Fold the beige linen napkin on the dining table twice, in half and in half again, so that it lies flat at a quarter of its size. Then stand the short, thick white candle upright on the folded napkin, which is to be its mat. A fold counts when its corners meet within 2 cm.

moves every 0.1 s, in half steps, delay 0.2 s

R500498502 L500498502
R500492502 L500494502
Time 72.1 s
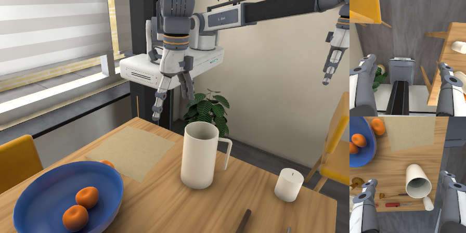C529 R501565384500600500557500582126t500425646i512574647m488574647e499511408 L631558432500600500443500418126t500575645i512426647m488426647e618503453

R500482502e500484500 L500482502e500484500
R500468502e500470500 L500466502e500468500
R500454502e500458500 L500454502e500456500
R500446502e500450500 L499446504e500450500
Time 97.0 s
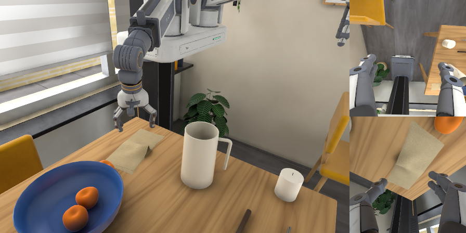C529 R470600410500598520401502489088t500447646i512551647m488552647e475533422 L631528432500600500443500418126t500575645i512426647m488426647e618473453

R496484509498426479500
R496484507498434481500
R497486505497444485500
R497492505498466491500
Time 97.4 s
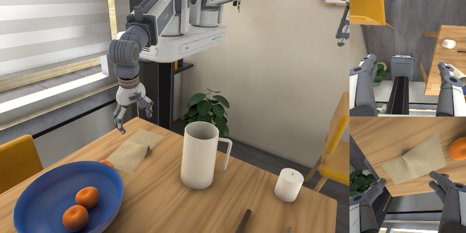C529 R469597412503598519423514438092t500445646i512554647m488554647e473530424 L631528432500600500443500418126t500575645i512426647m488426647e618473453

R499496504
hold
hold
R504522503496494501500t500501500i500499500m500499500
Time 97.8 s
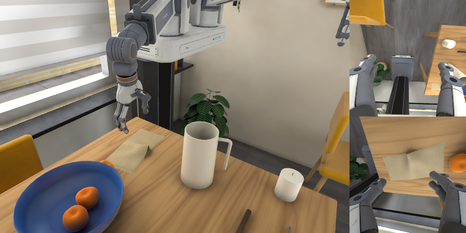C529 R468595412505598519443518420092t500445646i512554647m488554647e472529425 L631528432500600500443500418126t500575645i512426647m488426647e618473453

R509548506489488502500t500503500i500497500m500497500
R513572509485482501500t500508500i500496500m500496500
R515586509485478501500t500503500i500498500m500497500
R511584506485482501500t500505500i500496500m500496500
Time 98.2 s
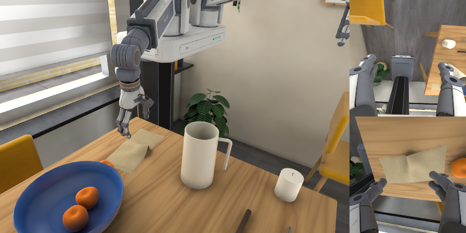C529 R470602413503599514448514416089t500446646i512552647m488553647e473533427 L631528432500600500443500418126t500575645i512426647m488426647e618473453

R507572505485490503500t500513500i500489500m500489500
R504550503487496504500t500501500i500497500m500497500
R502526502492500500500t500495500i500503500m500502500
R500508502496500499500
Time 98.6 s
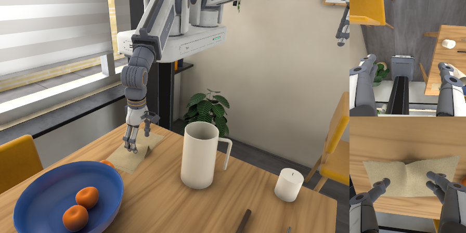C529 R472620413501600505457505410072t500456646i512545647m488546647e476546432 L631528432500600500443500418126t500575645i512426647m488426647e618473453

hold
hold
hold
R498486489496502501500t500496500i500504500m500505500
R494476480493502503500
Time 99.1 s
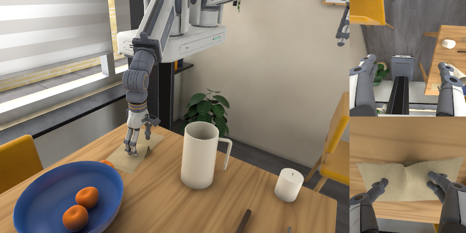C529 R472622413501600502458502409084t500449646i512550647m488549647e476549434 L631528432500600500443500418126t500575645i512426647m488426647e618473453

R495480485
hold
hold
hold
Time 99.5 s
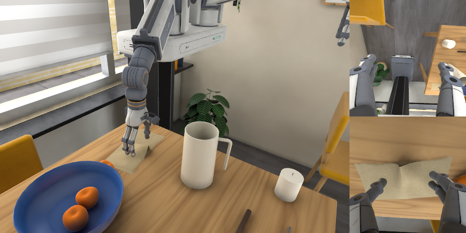C529 R471619410499600499457499410091t500445646i512553647m488554647e476546433 L631528432500600500443500418126t500575645i512426647m488426647e618473453

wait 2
R500502502 L500502502
R500514502e500516500 L500514502e500516500
R500526502e500528500 L500526502e500528500
R500526500e500530502 L500526502e500530502
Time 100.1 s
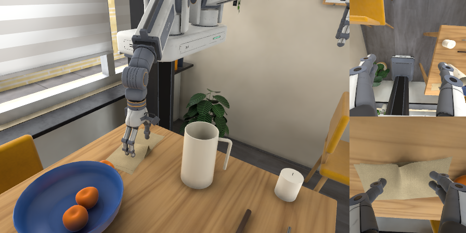C529 R471620410499600499457499410092t500445646i512554647m488554647e476546433 L631528432500600500443500418126t500575645i512426647m488426647e618473453

R500514502 L500514502
hold
hold
hold
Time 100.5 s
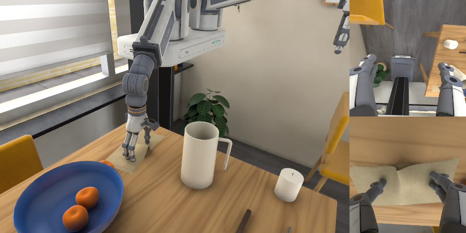C529 R471625410499600499457499410092t500445646i512554647m488554647e476552433 L631534432500600500443500418126t500575645i512426647m488426647e618478453

hold
R502502502498498500500
R504506503
hold
R502504502
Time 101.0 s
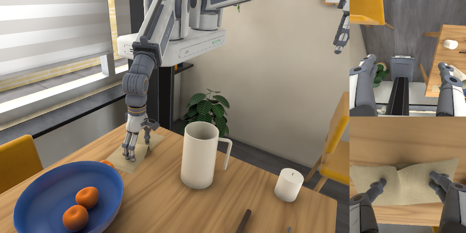C529 R471625410499600499457499410092t500445646i512554647m488554647e476552433 L631534432500600500443500418126t500575645i512426647m488426647e618478453

Rt500499500
hold
Rt500496500i500503500m500502500
Rt500491500i500508500m500507500
Rt500490499i500509499m500508499
Rt500490499i500509499m500508499
R500502502t500492499
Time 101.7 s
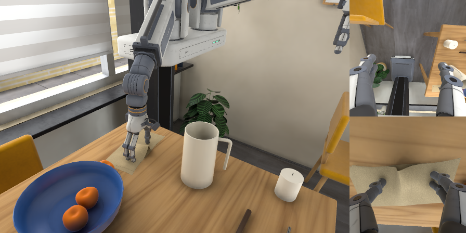C529 R471625410500600499458499409093t500445645i512555647m488555647e476552433 L631534432500600500443500418126t500575645i512426647m488426647e618478453

Rt500494499i500501500m500504500
Rt500493499i500501500m500505500
Rt500489498i500504500m500506500
Rt500491499
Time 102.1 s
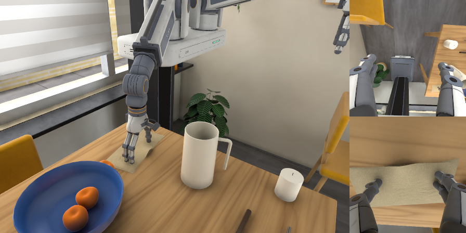C529 R471625410500600499458499409111t500435645i512564646m488564646e476552433 L631534432500600500443500418126t500575645i512426647m488426647e618478453

Rt500495499
Rt500500501i500502501
Rm500501501
Rt500499501i500505500m500504500
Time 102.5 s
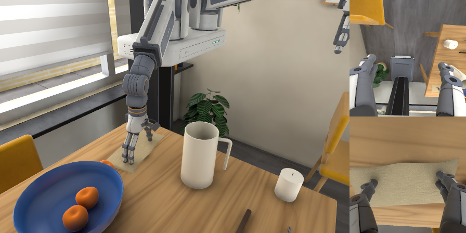C529 R471626410500600499458499409125t500426644i512567646m488569646e476552433 L631534432500600500443500418126t500575645i512426647m488426647e618478453

Rt500499501i500507499m500503500
Rt500500501i500508499m500501500
Rt500502501
Ri500499500
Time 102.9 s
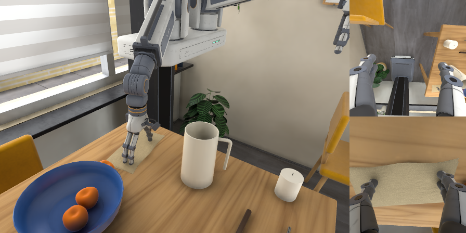C529 R471625410500600499458499409126t500426645i512571647m488572646e476552433 L631534432500600500443500418126t500575645i512426647m488426647e618478453

Rt500503501
hold
Rt500503502i500498501
Rt500504502
Rm500499501
Ri500498500
hold
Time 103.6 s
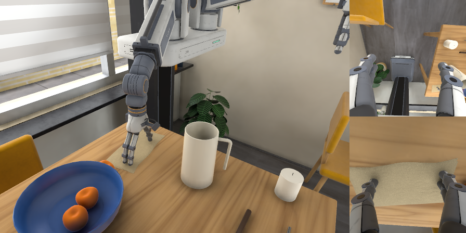C529 R471625411500600499458499409126t500426645i512573647m488572646e476552433 L631534432500600500443500418126t500575645i512426647m488426647e618478453

hold
hold
R500484500502500498500i500501500
R500464498506500499500t500504501i500499500m500497500
R498444498509500498500t500508502i500492502m500493502
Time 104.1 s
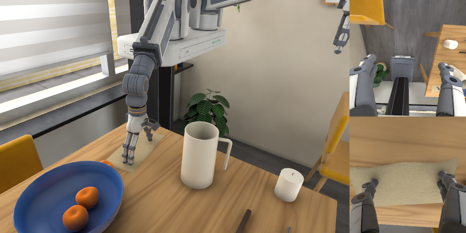C529 R471625411500600500458500409126t500427646i512571647m488572647e476552433 L631534432500600500443500418126t500575645i512426647m488426647e618478453

R498430498511500498500t500516504i500485504m500487504
R495424493511500498500t500501498i500496499m500497499
R496426491509500498500t500497497i500500498m500496498
R497442493509500498500t500495496i500502497m500502497
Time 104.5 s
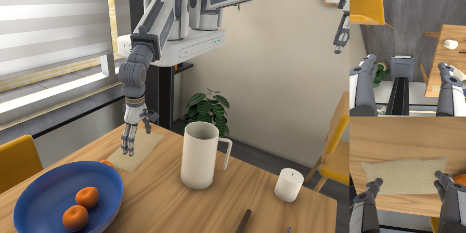C529 R471613410501600507458507410107t500439649i512562649m488564649e475544430 L631534432500600500443500418126t500575645i512426647m488426647e618478453

R499460496507500497500t500500499i500498499m500499499
R498480498504500499500t500504500i500499500m500501500
R498492502t500510502i500492502m500492501
Rt500502500i500499500m500498500
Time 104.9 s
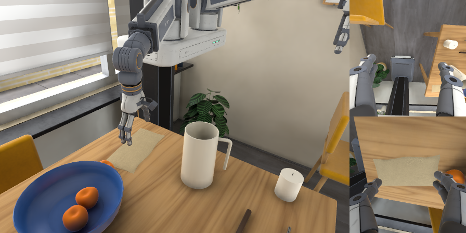C529 R470602408503599512458512410110t500435646i512562646m488563647e474535426 L631534432500600500443500418126t500575645i512426647m488426647e618478453

Rt500506501i500494501m500496501
R500502502t500498499i500501499m500501499
R495518507496498501500t500503500i500497500m500497500
R487538512491498502500t500499499i500501499m500500499
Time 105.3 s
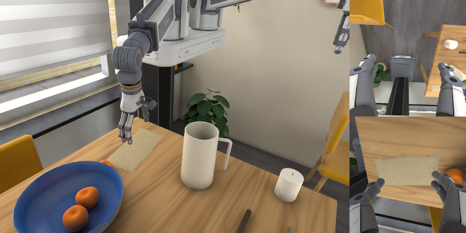C529 R470602408503599512458513410100t500441647i512558647m488559648e474535425 L631534432500600500443500418126t500575645i512426647m488426647e618478453

R480556516492498500500t500505500i500495500m500496500
R478568518492496500500t500499499i500501499m500501499
R485568513489498502500m500501500
R494558509489500504500i500503500
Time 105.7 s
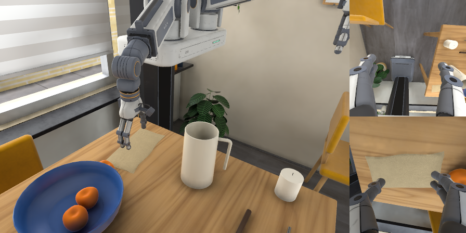C529 R467612411502600508459508409096t500443646i512556647m488557647e473540429 L631534432500600500443500418126t500575645i512426647m488426647e618478453

R499540504491500504500
R500526502493500503500
R500518502496500501500
R500514502496500499500
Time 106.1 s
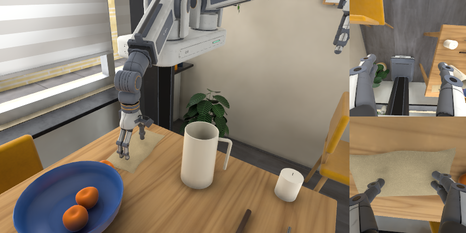C529 R466623412500600502460502408100t500441645i512558646m488559647e472550433 L631534432500600500443500418126t500575645i512426647m488426647e618478453

hold
R502504502500500500500
R500504502
hold
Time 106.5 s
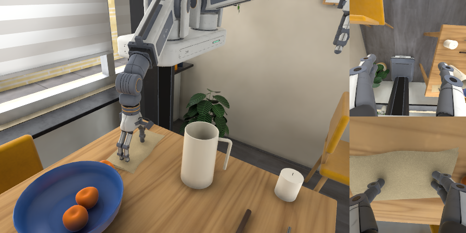C529 R466625412500600498460499408100t500441645i512559647m488559647e472552434 L631534432500600500443500418126t500575645i512426647m488426647e618478453

R497504504t500499501
R480504510500502500500
R460504518500506500500m500499500
R449506522500508500500
R446506524500510500500
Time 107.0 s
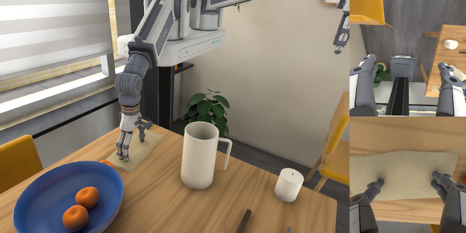C529 R464625412500600499459499409102t500440645i512559647m488559647e471552435 L631534432500600500443500418126t500575645i512426647m488426647e618478453

R451506521500520500500
R460506515500530502500t500501500
R472506509502536502500
R479506504502540500500t500502501
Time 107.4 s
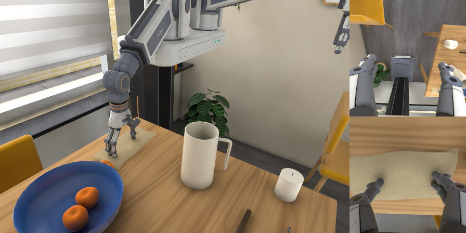C529 R454625416500600499451499413102t500439646i512558647m488558646e463552438 L631534432500600500443500418126t500575645i512426647m488426647e618478453

R484506501500540500500
R488506500500540500500t500503501
R488506500502540500500
R488506500502542500500
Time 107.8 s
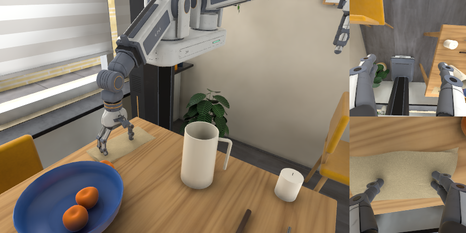C529 R450625417500600499429499429102t500439646i512558647m488558646e460552438 L631534432500600500443500418126t500575645i512426647m488426647e618478453

R488506500500542500500t500503500
R488506500500540500500t500503500
R489506502500540500500t500504500
R489506502500542500500
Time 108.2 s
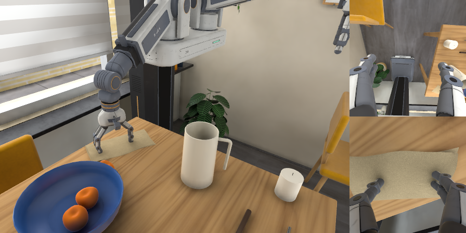C529 R448625417499600499414499449101t500439646i512558647m488558646e458552438 L631534432500600500443500418126t500575645i512426647m488426647e618478453

R491506502500542500500
R491506502502542500500
R489506502502540498500
R489506502500540500500
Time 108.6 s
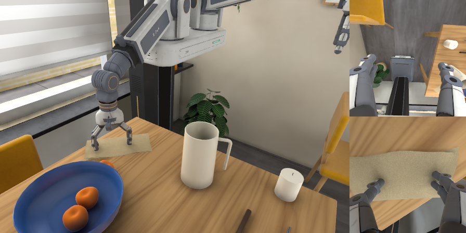C529 R445625417499600499402499479100t500441645i512558647m488559646e457552438 L631534432500600500443500418126t500575645i512426647m488426647e618478453

R489506504500542500500t500502501
R489506504500542498500
R489506504500542498500t500502501
R489506506500542500500
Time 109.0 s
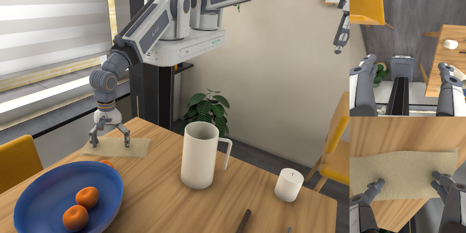C529 R443625418499600500400499507100t500441645i512558646m488559646e455552438 L631534432500600500443500418126t500575645i512426647m488426647e618478453

R488506508500540500500
R488506508500540498500
R489506506500540498500
R491506506502538500500
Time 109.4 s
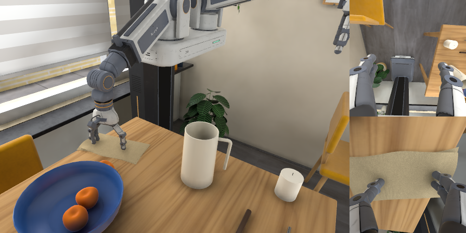C529 R441625419499600500406499535101t500441646i512558646m488559646e453552438 L631534432500600500443500418126t500575645i512426647m488426647e618478453

R493506505500524500500
Rt500502501
Rm500499501
hold
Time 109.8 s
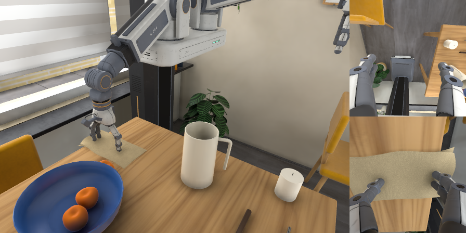C529 R439625419499600500417499556101t500441646i512558646m488559646e452553439 L631534432500600500443500418126t500575645i512426647m488426647e618478453

Rt500502500
R500508502i500501500
hold
hold
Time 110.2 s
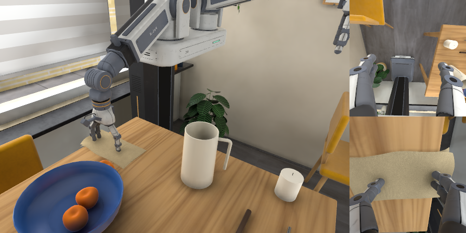C529 R439625419499600500417499556100t500441646i512558647m488558647e452552439 L631534432500600500443500418126t500575645i512426647m488426647e618478453

R500506502500502498500
Rm500499500
hold
hold
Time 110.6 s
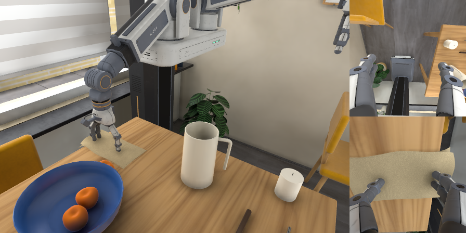C529 R439625419499600500417499556100t500441645i512558647m488559647e452553439 L631534432500600500443500418126t500575645i512426647m488426647e618478453

hold
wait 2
R493488507501500496500t500500501i500502501m500500501
R483470513504500489500t500497500i500505500m500503500
R467472524509500477500t500493500i500506500m500506500
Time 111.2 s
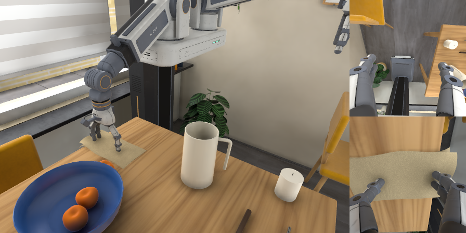C529 R439625419499600500417499556100t500441645i512558646m488559646e452553439 L631534432500600500443500418126t500575645i512426647m488426647e618478453

R453488531512498470500t500495500i500503500m500504500
R453506531511498464500t500494500i500505500m500506500
R460520525507498463500t500497500i500502500m500503500
R475534515501496464500
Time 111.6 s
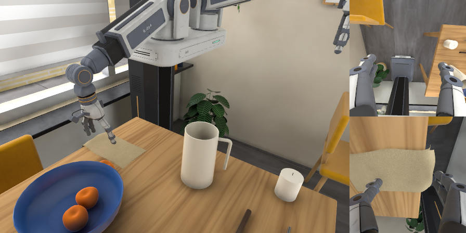C529 R433621424513599506418508556110t500436646i512564647m488563647e440550439 L631534432500600500443500418126t500575645i512426647m488426647e618478453

R488542508497496465500t500502500i500497500m500498500
R500534502492498470500t500507501i500497501m500497501
R505520497490498480500t500504500i500498500m500498500
R507508497492500488500t500505501i500497501m500497501
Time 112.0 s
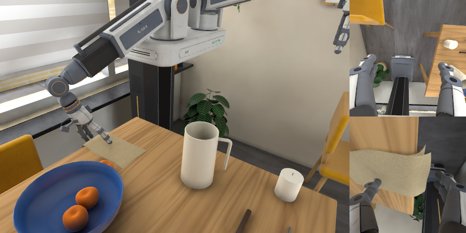C529 R428629428542590508422532554114t500434646i512565647m488565647e421561438 L631534432500600500443500418126t500575645i512426647m488426647e618478453

R506502499493500493500t500513502i500489502m500489502 L502498502
R504500499495500493500t500501499i500497499m500497499
R502498500497500493500t500499499i500499499m500499499
R502498498497500495500t500497498i500500498m500500498
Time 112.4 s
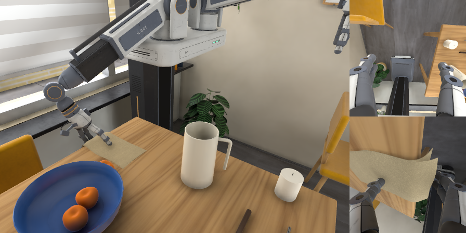C529 R429631427550586503425542551097t500444647i512559648m488559648e416566439 L631534432500600500443500418126t500575645i512426647m488426647e618478453

R504498499496500497500t500500499i500497499m500497499
R504496501496500497500t500503500i500496500
R502494500t500505500i500495500m500495500
R500490500i500495500m500495500
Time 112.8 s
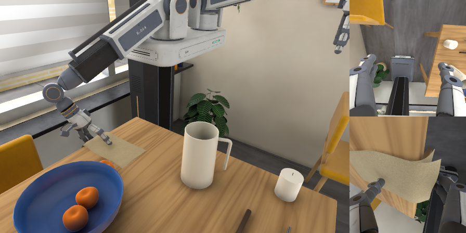C529 R430631426553585501427545550098t500442645i512556646m488556647e415567440 L631534432500600500443500418126t500575645i512426647m488426647e618478453

R500486502t500507500i500495500m500494500
R499482504501500504500t500502500i500495500m500495500
R499480504501502506500t500505500i500495500m500495500
R498480502501502504500t500501500i500495500m500495500
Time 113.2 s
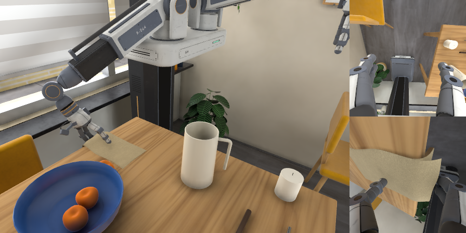C529 R430629426553585500427546550086t500448646i512551647m488551646e415566440 L631534432500600500443500418126t500575645i512426647m488426647e618478453

R497482504501500504500t500506500i500495500m500495500
R497484504501500504500t500502500i500495500m500495500
R500486502501502506500t500507500i500495500m500495500
R500488502t500508500i500495500m500495500
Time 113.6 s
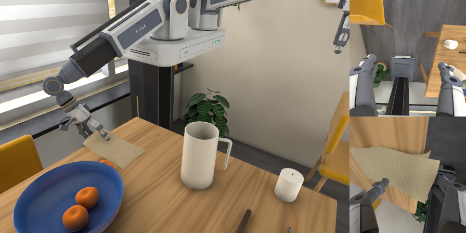C529 R429626427550587501425542551077t500451646i512546646m488546646e417562441 L631534432500600500443500418126t500575645i512426647m488426647e618478453

R499490504499502504500t500506500i500495500m500495500
R499490504499502506500t500504500i500495500m500495500
R500490502t500504500i500495500m500495500
R500492502499500506500t500505500i500495500m500495500
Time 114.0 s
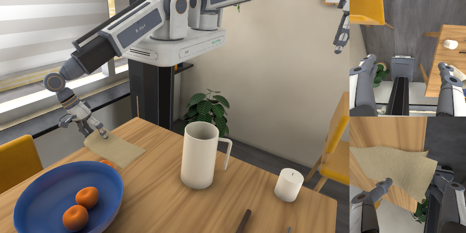C529 R429624427547588500425540552065t500458646i512541646m488541646e418559441 L631534432500600500443500418126t500575645i512426647m488426647e618478453

R500494502499502506500t500505500i500495500m500495500
R502492502499502506500t500505500i500495500m500495500
R500492502497502504500t500505500i500495500m500495500
R499494504497502505500t500505500i500495500m500495500
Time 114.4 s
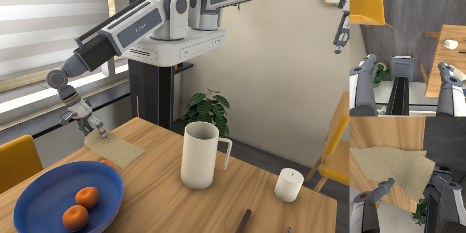C529 R429622427543590499424537553054t500463646i512535647m488535646e420557442 L631534432500600500443500418126t500575645i512426647m488426647e618478453

R499494504499502506500t500505500i500495500m500495500
R500494502499502506500t500505500i500495500m500495500
R500494502497502505500t500505500i500495500m500495500
R499496504497502505500t500505500i500495500m500495500
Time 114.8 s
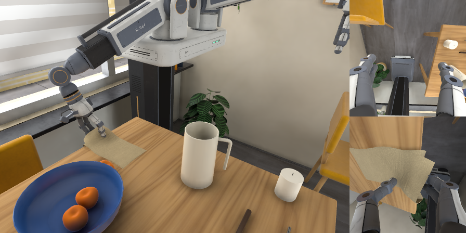C529 R429622427540592498423535553043t500469646i512529647m488529646e422555444 L631534432500600500443500418126t500575645i512426647m488426647e618478453

R499496504498502508500t500504499i500497500m500497500
R500498502498502508500t500514495i500490497m500490497
R500498502498502508500t500505500i500495500m500495500
R499498504498502508500t500503501
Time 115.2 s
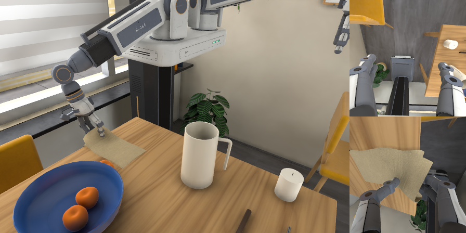C529 R428621428536593496422532554033t500474646i512525647m488525646e425554445 L631534432500600500443500418126t500575645i512426647m488426647e618478453

R501498504496502507500t500500502i500498501m500498501
R499498504496502509500t500503501i500496501m500497501
R499498504498502508500i500496500m500496500
R500498502499500506500t500506498i500496499m500496499
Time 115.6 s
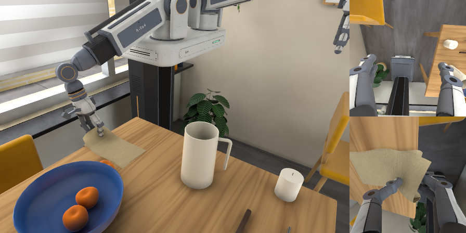C529 R428621428530595493421528555021t500481645i512519646m488519646e427553447 L631534432500600500443500418126t500575645i512426647m488426647e618478453

Rt500516493i500488495m500487495
Rt500523489i500482493m500482493
Rt500516493i500487495m500487495
Rt500509496i500491497m500493498
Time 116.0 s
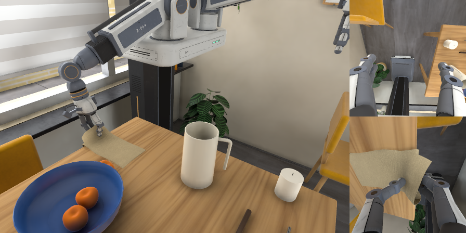C529 R428621428526596492420526555003t500491642i512512645m488511644e430552448 L631534432500600500443500418126t500575645i512426647m488426647e618478453

Rt500505498i500493498m500497499
Rt500502500i500495499m500499500
Rt500500501i500497500m500501501
hold
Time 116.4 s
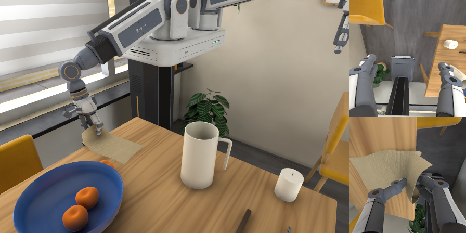C529 R428621428526596492420526555002t500491643i512512645m488509644e430552448 L631534432500600500443500418126t500575645i512426647m488426647e618478453

Rt500500501i500498500m500501501
Rt500499500i500499500
Rt500499500
Rt500499500m500501500
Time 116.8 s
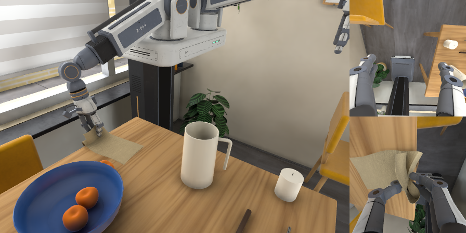C529 R428621428526596492420526555004t500490644i512511646m488511645e430552448 L631534432500600500443500418126t500575645i512426647m488426647e618478453

Rt500499501i500500501
Rm500501501
hold
hold
